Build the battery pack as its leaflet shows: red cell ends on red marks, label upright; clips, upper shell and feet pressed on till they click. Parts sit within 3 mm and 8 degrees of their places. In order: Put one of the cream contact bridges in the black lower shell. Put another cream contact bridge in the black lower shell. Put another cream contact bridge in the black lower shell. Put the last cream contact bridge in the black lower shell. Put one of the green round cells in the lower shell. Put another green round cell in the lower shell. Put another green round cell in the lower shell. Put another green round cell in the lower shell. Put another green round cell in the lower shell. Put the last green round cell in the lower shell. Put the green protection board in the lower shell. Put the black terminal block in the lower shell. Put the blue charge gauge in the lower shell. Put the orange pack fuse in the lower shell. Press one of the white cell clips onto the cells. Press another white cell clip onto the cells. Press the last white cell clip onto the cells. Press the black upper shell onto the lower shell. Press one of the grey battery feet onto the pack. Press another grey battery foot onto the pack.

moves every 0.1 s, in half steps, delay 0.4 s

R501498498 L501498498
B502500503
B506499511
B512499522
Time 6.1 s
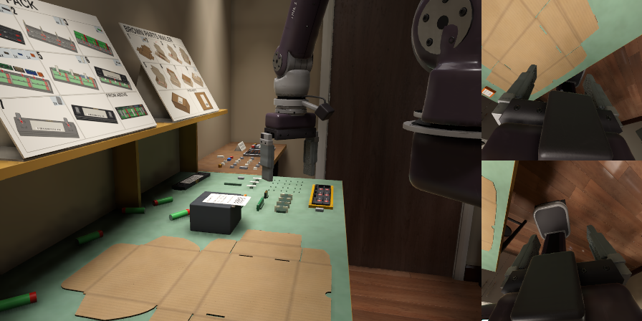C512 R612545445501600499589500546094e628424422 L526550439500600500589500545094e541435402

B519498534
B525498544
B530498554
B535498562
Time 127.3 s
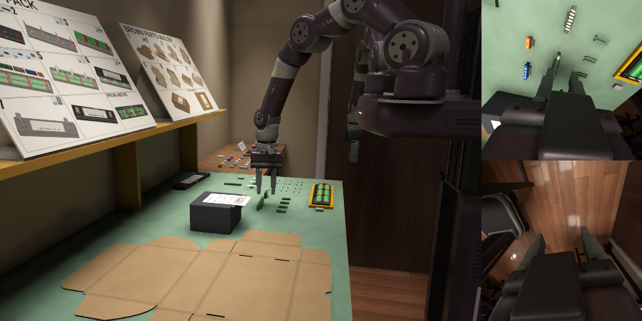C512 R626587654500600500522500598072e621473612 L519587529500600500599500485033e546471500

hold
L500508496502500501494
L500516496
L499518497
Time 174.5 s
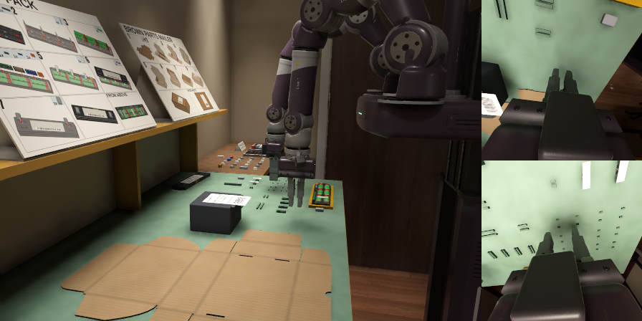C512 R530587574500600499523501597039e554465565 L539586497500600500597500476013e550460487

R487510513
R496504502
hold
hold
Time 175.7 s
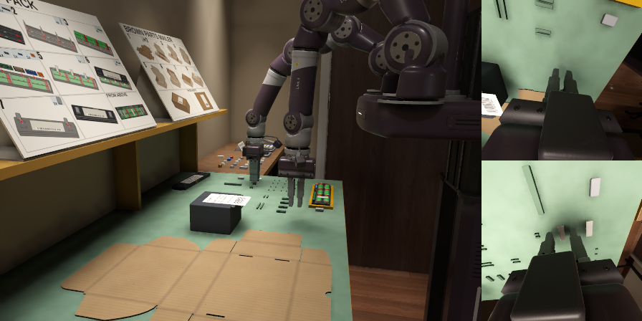C512 R515593590500600499523500597033e549478573 L539586497500600500597500476013e550460487

R501498498500500500467
hold
hold
hold
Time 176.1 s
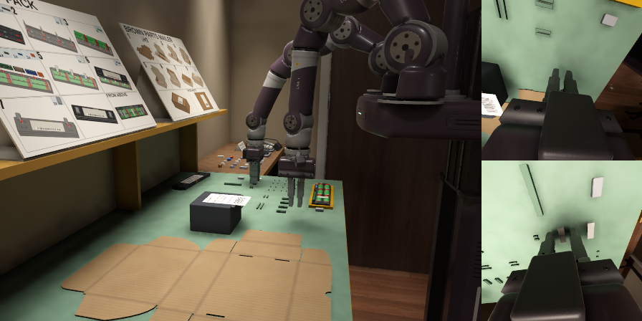C512 R515595590500600500523500597033e549479573 L539586497500600500597500476013e550460487

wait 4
R504494498
R510478495
R525462490
R562464478
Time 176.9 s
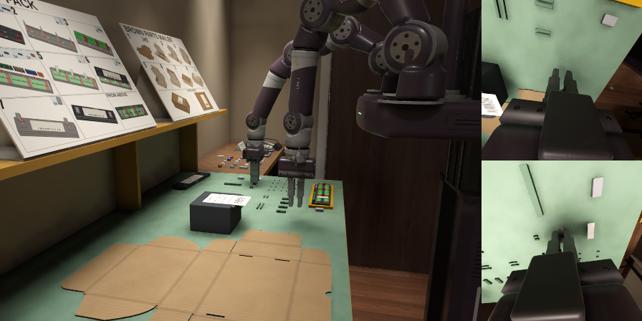C512 R515595590500600500523500597011e549479573 L539586497500600500597500476013e550460487

R591474466
R609486461
R611492460
R610494462
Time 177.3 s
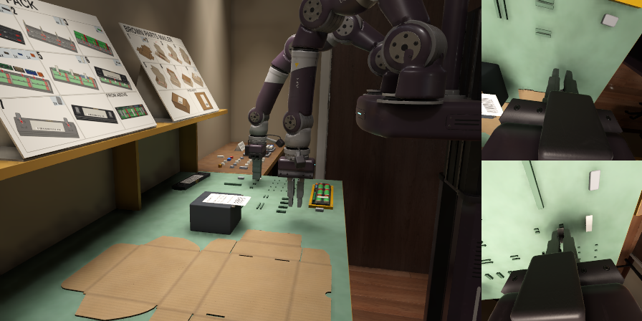C512 R518590589499600500523500597011e551474572 L539586497500600500597500476013e550460487

R611492460e543476492
R613492461e553482489
R611494460e560488484
R606498461
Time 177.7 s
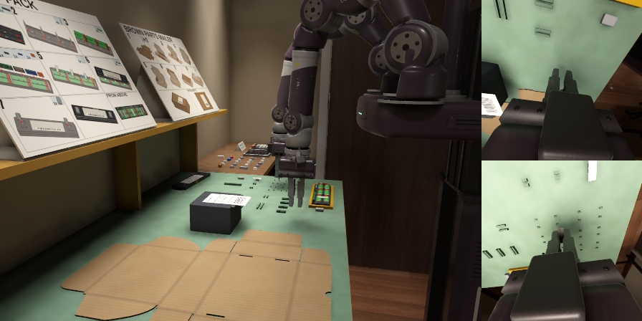C512 R540588581499600500523500597011e558464571 L539586497500600500597500476013e550460487

R595500466
R570508476
R544514483
R520510491
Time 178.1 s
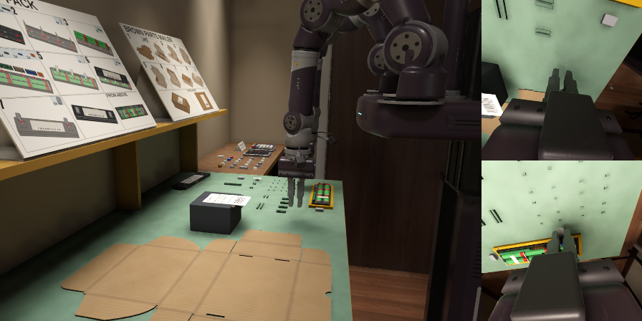C512 R563586573499600500523500597011e569460569 L539586497500600500597500476013e550460487

R508502495
hold
hold
R501500498
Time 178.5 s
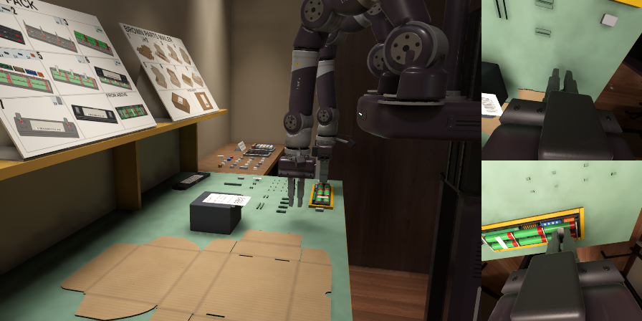C512 R576588569500600500523500597011e574461570 L539586497500600500597500476013e550460486

R499506497
R500512496
R502516494
R502516497
R501516498
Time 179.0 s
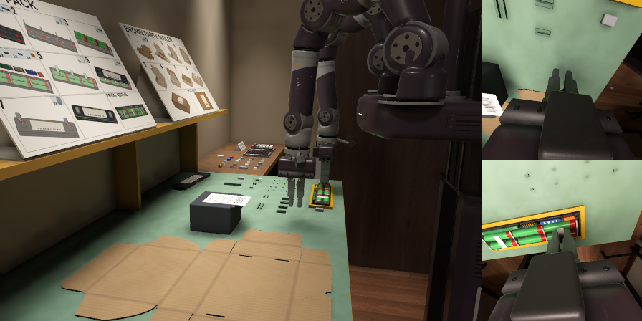C512 R576589568500600500523500597011e574461570 L539586497500600500597500476013e550460487

R501514498
hold
hold
hold
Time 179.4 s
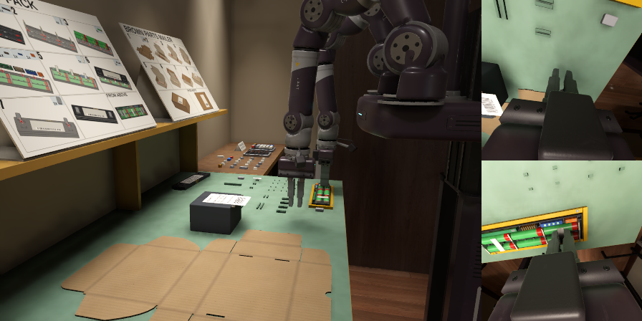C512 R576592568500600500523500597011e573465570 L539586497500600500597500476013e550460487

hold
R503510499
hold
hold
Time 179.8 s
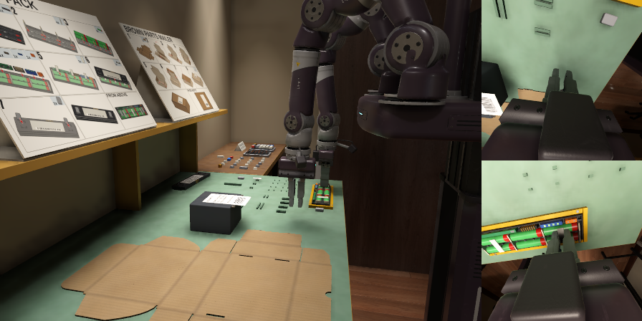C512 R576592568500600500523500597011e573465570 L539586497500600500597500476013e550460487

R501504498
R501496498e493498500
Re493498503
R501496498500500500510
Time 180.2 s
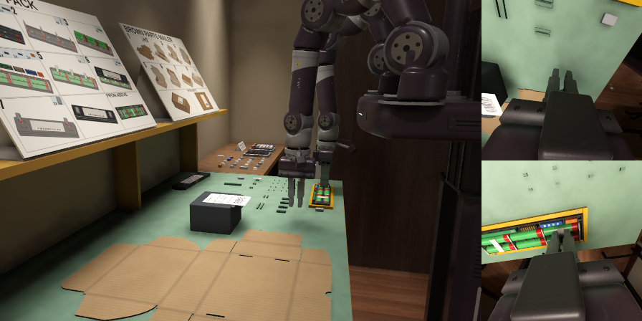C512 R576592568499600500523500597011e573465570 L539586497500600500597500476013e550460487

hold
hold
hold
R503498499
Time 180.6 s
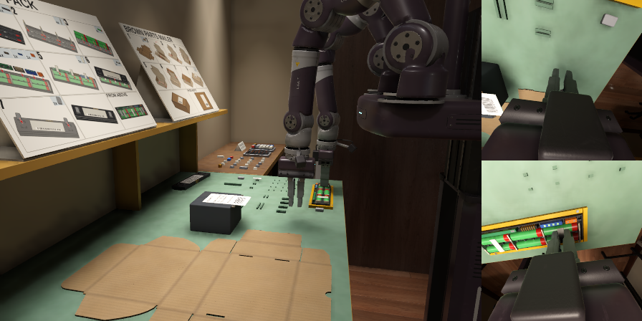C512 R576592568500600500523500597011e572465570 L539585497500600500597500476013e550460487

hold
R500496500
R487484506
R470470517500500500518
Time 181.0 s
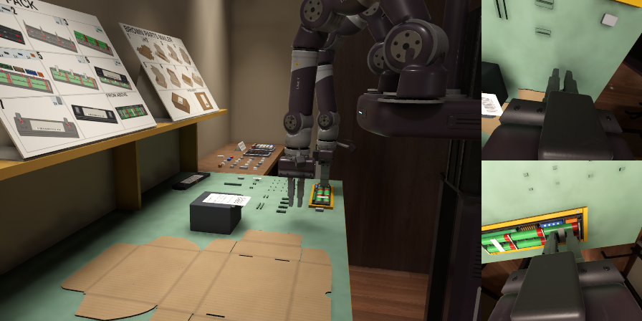C512 R576592568500600500523500597021e572465570 L539586497500600500597500476013e550460487

R441474533
R415486550
R401494558
R400496559
